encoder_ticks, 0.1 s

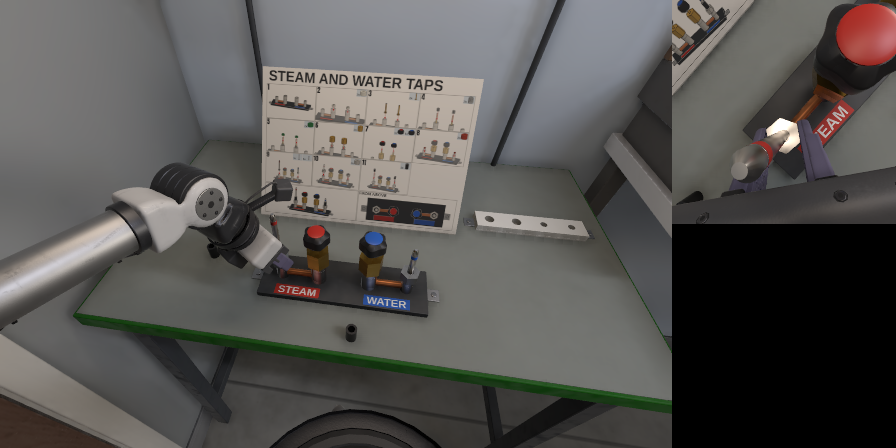R joints -107 107 86 133 69 57 14, 588 163 64, 35 -26 -90, -59 -81 0, 28. Torso joints 572. Base. Head 8 46. Camera 250 12 515, 69 10 -72, 15 -99 0
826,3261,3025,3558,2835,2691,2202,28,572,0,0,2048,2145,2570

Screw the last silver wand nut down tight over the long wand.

854,3209,3017,3504,2781,2774,2408,18,573,0,0,2048,2144,2570
